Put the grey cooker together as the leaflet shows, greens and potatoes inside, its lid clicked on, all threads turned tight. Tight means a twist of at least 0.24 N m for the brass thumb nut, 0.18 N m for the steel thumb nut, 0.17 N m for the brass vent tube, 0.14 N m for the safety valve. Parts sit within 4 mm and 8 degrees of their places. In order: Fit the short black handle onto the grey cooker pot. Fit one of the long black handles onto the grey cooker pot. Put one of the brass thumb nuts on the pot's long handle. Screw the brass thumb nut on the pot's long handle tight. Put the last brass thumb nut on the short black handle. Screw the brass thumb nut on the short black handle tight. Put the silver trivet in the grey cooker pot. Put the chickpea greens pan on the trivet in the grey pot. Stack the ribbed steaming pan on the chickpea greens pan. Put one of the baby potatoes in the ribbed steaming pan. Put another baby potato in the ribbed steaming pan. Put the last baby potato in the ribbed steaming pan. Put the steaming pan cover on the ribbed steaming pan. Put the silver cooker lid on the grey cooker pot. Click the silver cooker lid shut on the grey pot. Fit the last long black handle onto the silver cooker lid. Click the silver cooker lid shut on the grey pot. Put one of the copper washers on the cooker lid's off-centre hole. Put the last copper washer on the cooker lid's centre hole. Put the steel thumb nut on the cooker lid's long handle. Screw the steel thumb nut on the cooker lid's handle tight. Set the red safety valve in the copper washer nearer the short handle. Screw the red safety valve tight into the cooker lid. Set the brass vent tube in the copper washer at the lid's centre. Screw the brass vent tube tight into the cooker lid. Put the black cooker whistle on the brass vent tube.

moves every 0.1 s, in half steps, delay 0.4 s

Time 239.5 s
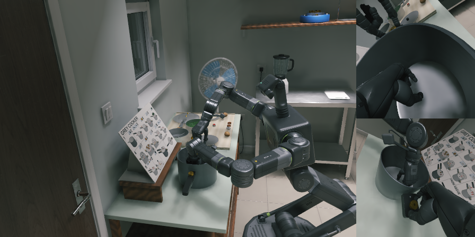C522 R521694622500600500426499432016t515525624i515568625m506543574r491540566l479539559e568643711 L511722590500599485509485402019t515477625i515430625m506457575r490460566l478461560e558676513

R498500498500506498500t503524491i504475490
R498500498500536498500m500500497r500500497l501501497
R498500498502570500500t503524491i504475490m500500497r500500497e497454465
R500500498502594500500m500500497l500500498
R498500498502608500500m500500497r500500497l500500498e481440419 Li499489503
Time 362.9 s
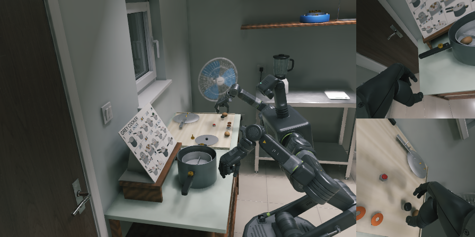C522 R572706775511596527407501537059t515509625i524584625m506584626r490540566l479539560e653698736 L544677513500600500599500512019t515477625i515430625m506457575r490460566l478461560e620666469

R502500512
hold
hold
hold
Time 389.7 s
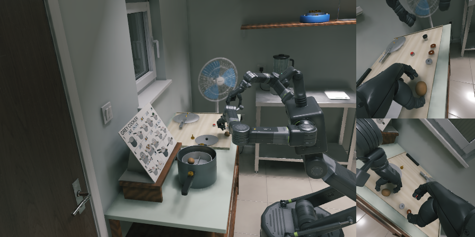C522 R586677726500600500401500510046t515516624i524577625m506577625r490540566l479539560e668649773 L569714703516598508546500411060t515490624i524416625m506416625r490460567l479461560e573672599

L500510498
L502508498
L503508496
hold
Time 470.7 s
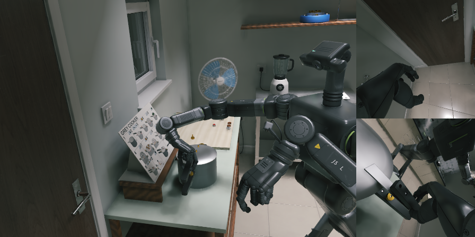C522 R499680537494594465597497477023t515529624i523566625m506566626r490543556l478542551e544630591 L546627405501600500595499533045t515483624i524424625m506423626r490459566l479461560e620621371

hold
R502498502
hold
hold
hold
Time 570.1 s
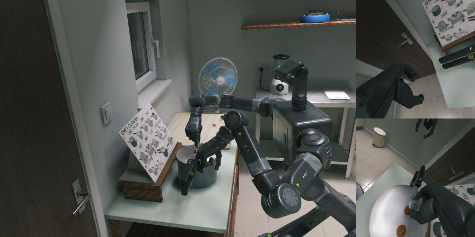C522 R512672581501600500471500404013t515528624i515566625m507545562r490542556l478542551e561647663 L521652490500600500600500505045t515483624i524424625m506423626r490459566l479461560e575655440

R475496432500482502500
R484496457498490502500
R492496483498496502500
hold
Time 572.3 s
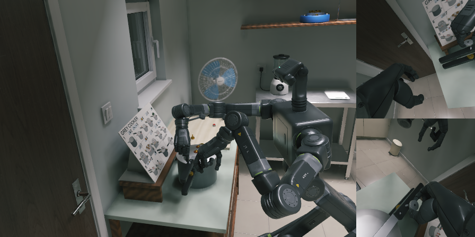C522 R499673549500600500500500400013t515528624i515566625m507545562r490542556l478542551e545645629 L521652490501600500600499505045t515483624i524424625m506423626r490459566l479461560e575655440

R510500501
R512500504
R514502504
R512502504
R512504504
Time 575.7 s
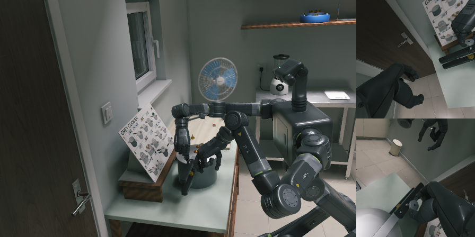C522 R499672550500600500500500400013t515527624i515565625m507545562r490542556l478542551e545645629 L521652490501600500600499505045t515483624i524424625m506423626r490459566l479461560e575655440

R512502500
R512504502
R510506501
R506508503
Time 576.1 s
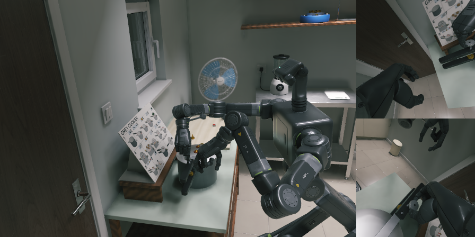C522 R501673549500600500500500400013t515527624i515565625m507545562r490542556l478542551e546645630 L521652490501600500600499505045t515483624i524424625m506423626r490459566l479461560e575655440

R502508502
R502508502
R502508502
R502508502
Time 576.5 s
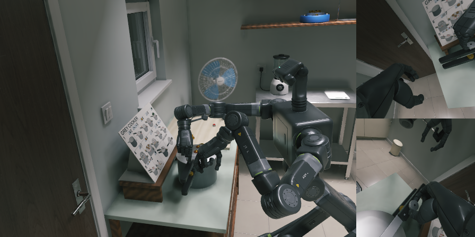C522 R502674549500600500500500400013t515527624i515565625m507545562r490542556l478542551e546646631 L521652490501600500600499505045t515483624i524424625m506423626r490459566l479461560e575655440

hold
R502500502
hold
hold
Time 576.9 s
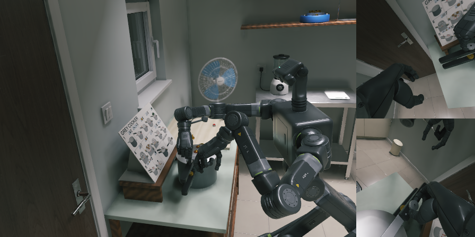C522 R502677549500600500500500400013t515527624i515565625m507545562r490542556l478542551e546648631 L521652490501600500600499505045t515483624i524424625m506423626r490459566l479461560e575655440

R502500502500516500500t502521493i503480493m500500501r500501500l500500501
R502500502500534500500t502526491i504475490
R501500504500560500500t502527490i504474490l501500500e509486536
R503500505500584500500
R503500505500594500500m500500499
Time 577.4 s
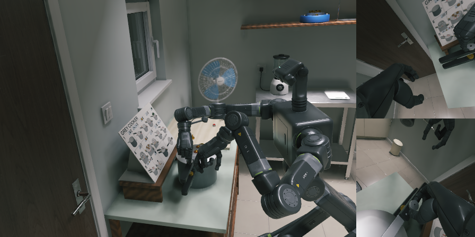C522 R502677549500600500499500400013t515527624i515565625m507545562r490542556l478542551e546648631 L521652490501600500600500505045t515483624i524424625m506423626r490459566l479461560e575655440

R503500505500596500500t503526491e503478508
R501500504500600500500
R503502505502606500500
R503502505502610500500
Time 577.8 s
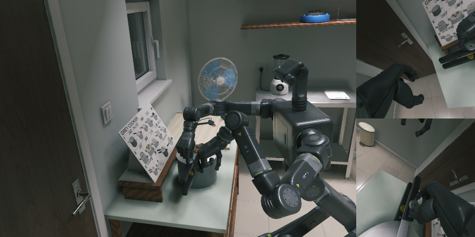C522 R502677549500600500454500411012t515529624i515566625m507545563r490543556l478542551e548645638 L521652490501600500600499505045t515483624i524424625m506423626r490459566l479461560e575655440

R503502505502614500500
R505500505502614500500e484480407
R506502503502616500500e490466394
R506500503502608498500t500518494i503480493e500446397
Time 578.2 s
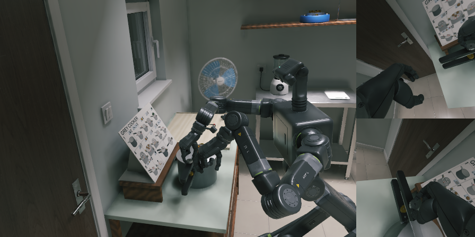C522 R502677549501600500407500463011t516529624i515566625m507545562r490543556l478542551e547641636 L521652490501600500600499505045t515483624i524424625m506423626r490459566l479461560e575655440

R506496503502570498500t500505499i501494499e505452430
R504494503502530498500t500499500i500501500
Rt500499500i500501500e504484488
Rt500499500i500501500
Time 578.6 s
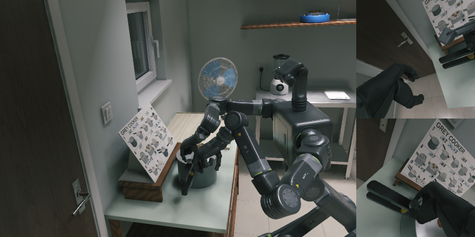C522 R502677549500600499409500541011t516529624i515566625m507545562r490543556l478542551e544635619 L521652490501600500600499505045t515483624i524424625m506423626r490459566l479461560e575656440

Rt500498500i500502500
Rt499494500i500505500m500499502r500499502l500499501
Rm500498507l500498503
Rt499496500i500502500m500499508r500498506l501498506
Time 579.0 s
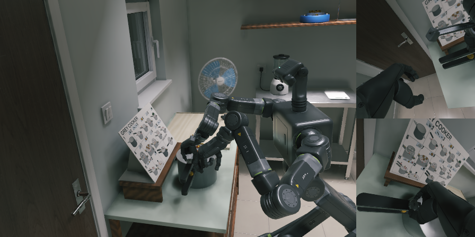C522 R502677549500600500420500560015t516527624i515568625m507545562r490543556l478542551e545629610 L521652490501600500600499505045t515483624i524424625m506423626r490459566l479461560e575655441

Rm500499507r500500504l500499504
Rm500500505r500499503
Rr500500502l500500502
Rr500500502
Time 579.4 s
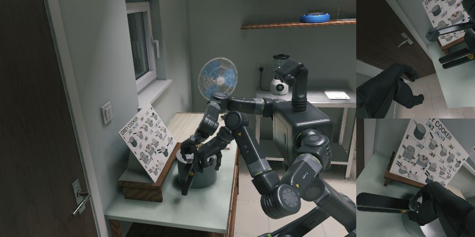C522 R503677549500600500420500560021t516522624i515573625m507543567r490542558l478541553e546628610 L521652490501600500600500505045t515483624i524424625m506423626r490459566l479461560e575656441

Rm500500501r500500502
Rr500500502l500500501
hold
R502498502500470502500l501500501
R502496502500422500500r500499501
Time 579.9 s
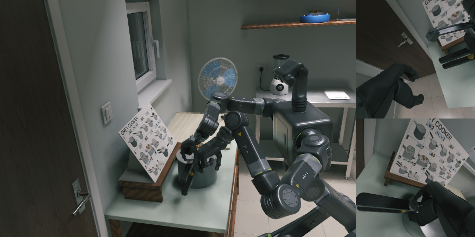C522 R503677549501600500420500560022t515521624i515573626m507543573r490541564l478540558e546628610 L521652490501600500600499505045t515483624i524424625m506423626r490459566l479461560e575656441

R501496504500388500500l501499501
R503496505498376500500e511514609
R504498503498380500500
R502496500498388500500e514520573
R502498500498394502500
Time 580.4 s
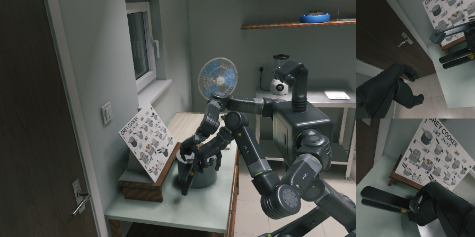C522 R502677549500600500408500539022t515521624i515573626m507543574r490541565l479540559e546628616 L521652489501600500600499505045t515483624i524424625m506423626r490459566l479461560e575656441

R502496500498400502500e507528535
R502498502498406500500
R500496502498406500500
R500498500498404500500e488554472
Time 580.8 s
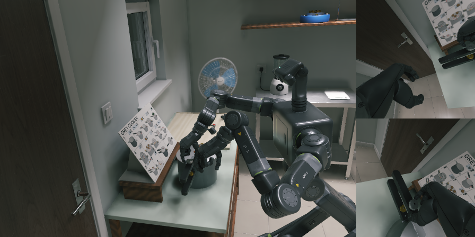C522 R503677549501600501409501458022t515521624i515573626m507543574r490540566l479539560e548632635 L521652490500600500600500505045t515483624i524424625m506423626r490459566l479461560e575656440

R502498500498408500500e484560451
R504500501498438500500
R504498503498472500500
hold
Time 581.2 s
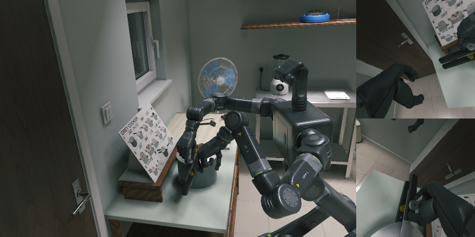C522 R503676549500600501456501410022t515521624i515573626m507543574r490540566l479539560e548638639 L521652490500600500600500505045t515483624i524424625m506423626r490459566l479461560e575655440

hold
hold
hold
hold
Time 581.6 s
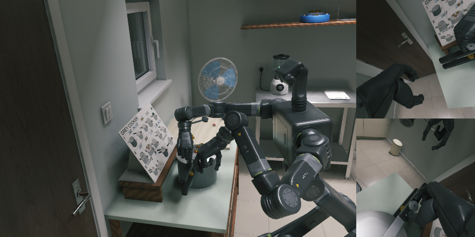C522 R503677549500600500500500400022t515521624i515573626m507543574r490540566l479539560e546646632 L521652490501600500600499505045t515483624i524424625m506423626r490459566l479461560e575655440

R502498500
hold
hold
hold
R502500502t500504500i500495500
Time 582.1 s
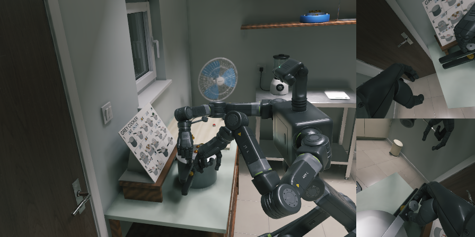C522 R503676549500600500500500400022t515521624i515573626m507543574r490540566l479539560e546646632 L521652490501600500600499505045t515483624i524424625m506423626r490459566l479461560e575655440

Ri500494500
Rt500504500i500494500
Rt500503500
R502498502i501496499
Rt501512497i502486496m500500498r500501498l500500498
Rt501522493i503478492m500500497r500500497
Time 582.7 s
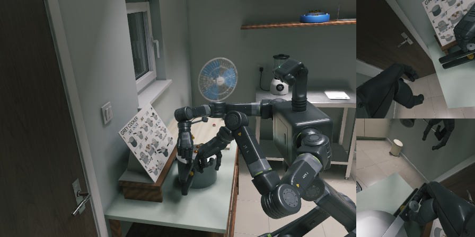C522 R503677549500600500500500400016t515524624i515568626m507543574r490540566l479539560e546646632 L521652490501600500600499505045t515483624i524424625m506423626r490459566l479461560e575655440

R502498502500506500500t501522493i503477492m500500497r500500497l501500497
R501498504500540500500i503479493m500500497r500500497
R501498504502576500500t501519495i503481494m500500497r500500497l501501497
R501498504500594500500t502516496i503483495m500500497r500500497
R501498504500596502500t502512497i502486496m500500497r500500497l500500498
R499498504500596502500t502506499i501491498m500500497r500501497l500500498e502474502
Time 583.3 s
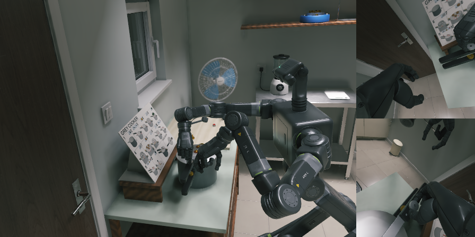C522 R503677549500600500499500400011t515527624i515564625m507543571r490540564l479539557e546646632 L521652490501600500600499505045t515483624i524424625m506423626r490459566l479461560e575655440

R500500502500600500500t502504499i501493498m500500497l500500498
R501500504500606500500t501502500i501495499m500501498l500501499
R501498504502612500500t501502500i501496499m499501500r500501500
R501498504502620500500m499500502r500501501l500501501
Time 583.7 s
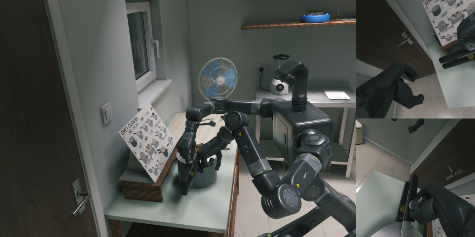C522 R503677549500600500443500418011t514528624i515565625m507543567r490540560l479540554e548642639 L521652490501600500600499505045t515483624i524424625m506423626r490459566l479461560e575655440

R501498504502624500500t500503499i500494499e486476395
R502500502502624500500i500495499e495462388
R504498503502596500500t500502500i500498500e503452406
R504494503502550500500t501500500i500501500m500501499r500500499l500500499
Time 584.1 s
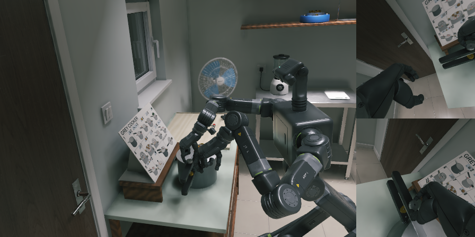C522 R502677549500600499403500477013t516527624i516566626m507544565r490541558l479540553e546637632 L521652490501600500600499505045t515483624i524424625m506423626r490459566l479461560e575655440

R503494505500504500500t501499500i500501500e505474493
R501498504500472500500t501498500i500502500m500500499e505476523
R501496504500440500500t500497500i500502500
R504498501500410498500t500497500i500504500
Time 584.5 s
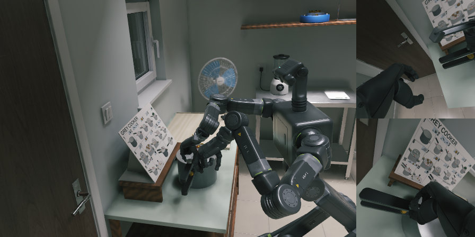C522 R502677549500600500416500554014t515526624i515566626m506543566r490542559l479541554e545630612 L521652490501600500600499505045t515483624i524424625m506423626r490459566l479461560e575656441

R502496500500390500500t500497500i500504500m500500502r500500502l501499502
R504498501498384500500m500500506r500499504l501498503
R504498503498388500500m500500506l501498503
R504498501498392500500m500500506r499500504l500498503
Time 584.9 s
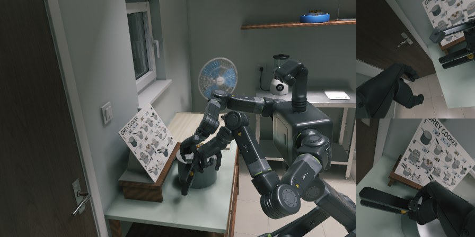C522 R502677549500600500409500542017t516524624i515568626m506544565r490541558l478541553e546626616 L521652490501600500600499505045t515483624i524424625m506423626r490459566l479461560e574656441

R502496500498396502500l500500502
R500496500496402501500r500500502l500500502
R500496502496406499500t499502500i499497499m500500501r500499503l500501502
R502498502498406500500t499505500i499493499m500500501
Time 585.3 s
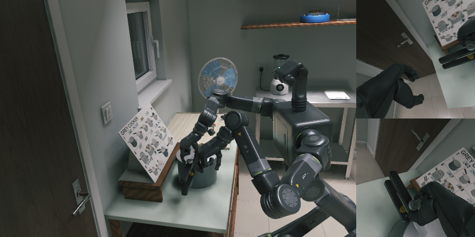C522 R502677549501600501406501466022t515521624i515572626m506544570r491541562l479539555e548631634 L521652490501600500600500505045t515483624i524424625m506423626r490459566l479461560e575656441

R502498502498404500500i500494500
R502498502498420500500t500504500i500496500e486536452
R504500501t501505499i501495499r500500499
R504502503500508502500t501516496i502485495m500500497r500500497l500500498
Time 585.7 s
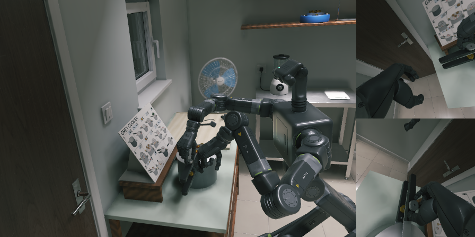C522 R502676549500600501451501413021t515521624i515572626m506543573r490540565l479539558e548639639 L521652490501600500600500505045t515483624i524424625m506423626r490459566l479461560e575656440

R502500502502554502500t503525492i504477492l501500497
R502500502502584500500m500500497r500500497
R502500502500596500500m500500497r500500497l501501497
R502500502498596500500t504522493m500500497r500500497e508454517
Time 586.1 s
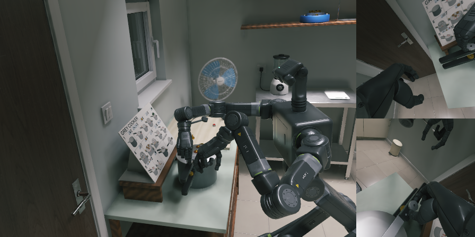C522 R502677549501600500500500400014t515526624i515566625m506543574r490540566l479539559e546646632 L521652490501600500600499505045t515483624i524424625m506423626r490459566l479461560e575656440

R502500502500594500500t505519494i501481494m500500497r500500497l500501498
R502500502500596500500t505517495i501483494m500500497r500501497l500500498
R502500502500600500500t504515496i500485495m500500497l500500498
R502500502500610500500t503513497i501487496m500500497r500501497l500501498e487464430
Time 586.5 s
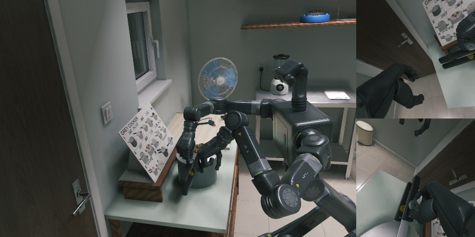C522 R502677549500600501452501412011t513528624i517565625m506543570r490540562l479539556e548642639 L521652490500600500600500505045t515483624i524424625m506423626r490459566l479461560e575656440

R500500502502618500500t502512497m500500497
R500498502502624500500t502511497i502488497m500501498r500501498l500501499
R502500502502624500500t502510498i501491498e494484384
R502498502502588500500t501505499i500496499r500501500
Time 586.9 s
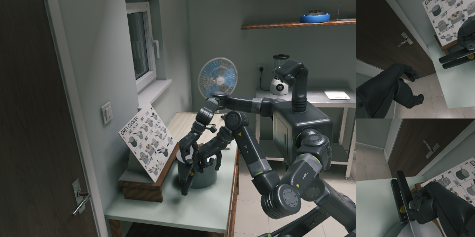C522 R502677549501600499407500462011t515528624i516566625m506543566r490540559l479540553e547634635 L521652490501600500600499505045t515483624i524424625m506423626r490459566l479461560e575656440

R501496504502540500500t501500500i500501500m500499501r500499501
R503496505500496498500t501499500i500501500
R503496505500466498500t501499500i500502500e501492524
R502498502500434500500t500498500i500502500
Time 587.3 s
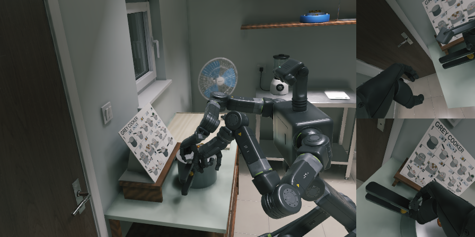C522 R502677549500600499411500545013t515527624i516565625m506544563r490541557l478541551e545629615 L521652490501600500600500505045t515483624i524424625m506423626r490459566l479461560e575655440

R502498500500404500500t500497500i500504500
R504498501500388500500i500502500e509514596
R504498503498384500500t500497500m500500501r500500501l500499501
R504498503498388500500i500501500m500500505r500500502l500500503
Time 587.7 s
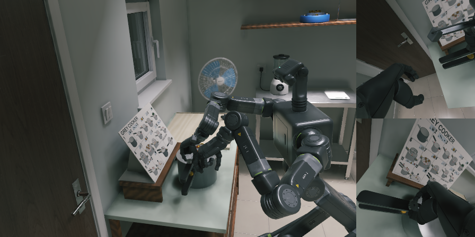C522 R502677549500600500414500550015t516525624i516567625m506543564r490540557l478541551e546628613 L521652490501600500600499505045t515483624i524424625m506423626r490459566l479461560e575655441

R504498501498392500500t499499500m500500506r500501505l500499504e514524562
R502496500498398500500i499502500m500500506r500500504l500499502
R502496500498402500500m500500505l501498503
R502498502498406500500r500500502l501499504
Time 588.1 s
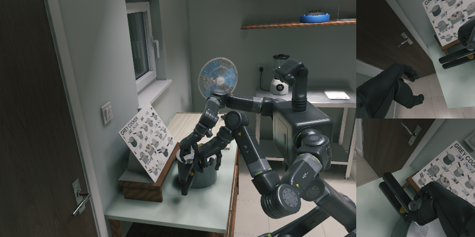C522 R502677549500600501402501481019t516522624i516570625m506543564r490540558l478541552e547630631 L521652490500600500600500505045t515483624i524424625m506423626r490459566l479461560e575655441

R502496502496406499500r500500502
R502496500498406500500m500501501r500500502e486558456
R504498501498430500500r500500502l500500501
R504500501498466500500
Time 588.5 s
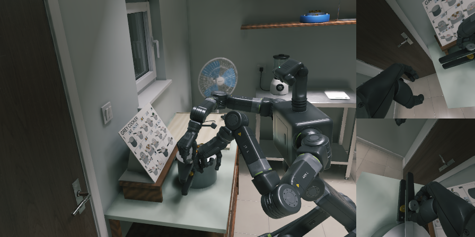C522 R502677549500600501440501420021t515521624i515572625m506543572r490540562l478540555e549636639 L521652490500600500600500505045t515483624i524424625m506423626r490459566l479461560e575656440

Rm500500501
hold
hold
hold
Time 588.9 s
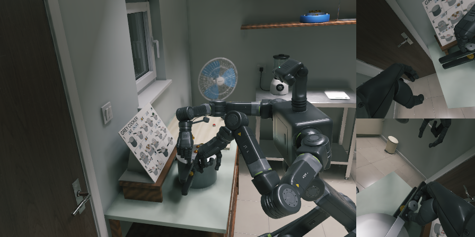C522 R503677549501600500496500400022t515521624i515572625m506543574r490540565l479539559e546646633 L521652490501600500600499505045t515483624i524424625m506423626r490459566l479461560e575656440

hold
hold
hold
R502500502t500504500i500497500
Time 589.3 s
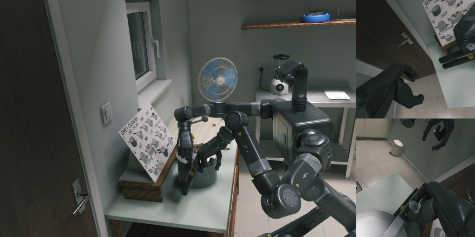C522 R503676549500600500500500400022t515521624i515572625m506543574r490541565l479539559e546646632 L521652490500600500600500505045t515483624i524424625m506423626r490459566l479461560e575655440

Rt500505500i500496500
R501500504t500505500
Rt500503500i500496500
Rt500503499
Rt501512497i502489497m500500498r500500498l500500498
Rt502521493i503480493m500500497r500500497l501500497
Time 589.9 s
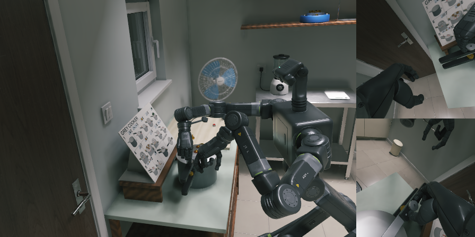C522 R502677549500600500500500400018t515524624i515570625m506543574r490541565l479539559e546646632 L521652490501600500600499505045t515483624i524424625m506423626r490459566l479461560e575656440

R502498500500506500500t503526491i504475491m500500497
R502498500500540500500m500500497r500500497l501501497
R502498500502576500500t503526491m500500497r500500497
R502498502500594500500t503525491i503478492m500500497l500500498
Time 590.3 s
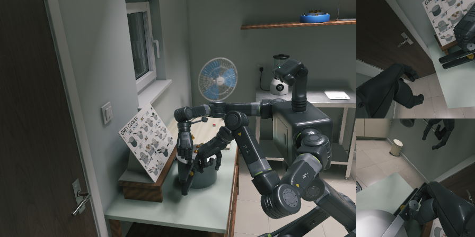C522 R502677549500600500500500400012t515528624i516566625m506543573r490541564l479539558e546646632 L521652490501600500600499505045t515483624i524424625m506423626r490459566l479461560e575656440

R502498502500596502500t503522493i502481494m500500497r500500497l500500498
R502498502500596502500t503517495i501485495m500500497l500500498e502476502
R500498502500600500500t503514496i500487496m500500497r499501497l500501498
R500498502500606500500t503512497i500489497m500500497l500501498
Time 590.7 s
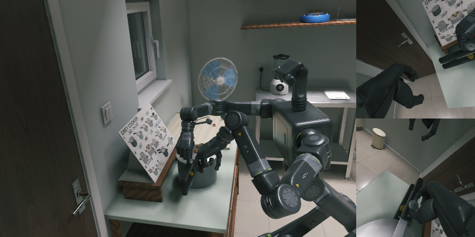C522 R502677549500600501466501406011t514528624i517565625m507543569r490541561l479540555e547644636 L521652490501600500600499505045t515483624i524424625m506423626r490459566l479461560e575656440

R500498502500612500500t503510498i501491498
R500498502500618500500m500501498r500501499l500501499e485470415
R499500504500624500500t501510498i501492498
R502500502502624500500t501509498i501493498m500501499e495468388
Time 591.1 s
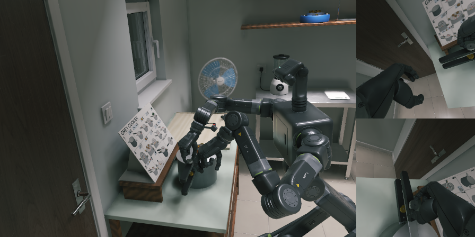C522 R502677549500600500414501450011t515528624i515566625m507544565r490541558l479540552e548639637 L521652490501600500600499505045t515483624i524424625m506423626r490459566l479461560e575656440

R502498502502596500500t500505499i500497499e502460407
R501496504502550500500t501500500i500501500m500499501r500499500
R501496504500504500500t501499500i500501500
R501496504500472500500t501499500i500502500
